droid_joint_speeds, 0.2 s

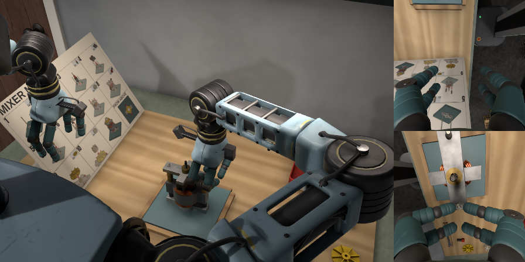R joints 96 43 -100 107 -88 83 -106, 450 -143 142, 0 0 -100, 99 -17 0, 10, tips 19 -13 108, 19 13 109, -19 11 107, -19 -11 108. L joints 103 59 -94 124 -80 92 -119, 391 193 215, 1 0 -100, -100 6 -1, 74, tips 18 45 131, 19 -45 131, -19 -45 131, -19 45 131. Torso joints 753. Base. Camera -116 -324 780, 72 27 -64, 34 -94 -1

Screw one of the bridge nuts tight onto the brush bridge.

[-0.02, -0.09, 0.01, -0.19, 0.04, -0.02, -2.23, 0.91, 0.000, 0.000, 0.000, 0.000, 0.000, 0.000, 0.000, 0.005, 0.001, 0.000, 0.000, 0.000, 0.00, 0.00, 0.00, 0.00, 0.00, 0.00, 0.00, 0.33, 0.000, 0.000, 0.000, 0.000, 0.000, 0.000, 0.000, 0.000, 0.000, 0.000, 0.000, 0.000, -0.001, 0.000, 0.000, 0.00]
